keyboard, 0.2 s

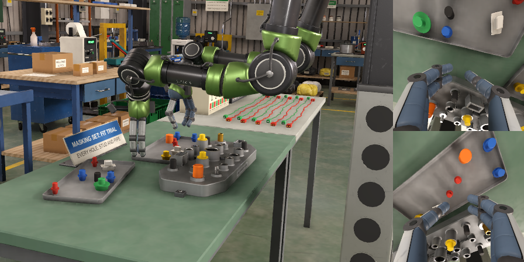R -41 336 1628, 5 100 2, 71 -5 70, 33, tips 0 -26 145, 12 25 147, -12 25 147. L -144 342 1285, 2 100 -6, 0 6 100, 22, tips 0 20 145, 12 -19 146, -12 -19 146. Base. Camera 430, 1 22 98, 100 -3 0

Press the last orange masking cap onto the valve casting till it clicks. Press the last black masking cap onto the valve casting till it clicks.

R> a17 f12 w31 e3 L> a41 f10 s11 q1 x1
